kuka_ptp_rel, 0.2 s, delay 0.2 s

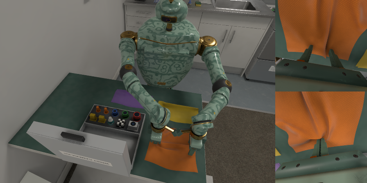R joints 101 -3 -95 40 -119 101 -73, 649 -19 13, 0 1 -100, 100 -10 0, 2. L joints 89 14 -66 53 107 -119 -21, 663 153 18, -1 0 -100, -99 10 1, 54. Torso joints 201. Base. Camera 1121 -64 798, -72 -8 -69, -13 99 1

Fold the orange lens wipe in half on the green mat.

R: GRIP(0.0)
L: PTP_REL {A1 -0.02, A2 -0.05, A3 0.01, A4 -0.18, A5 -0.11, A6 0.11, A7 -0.18}
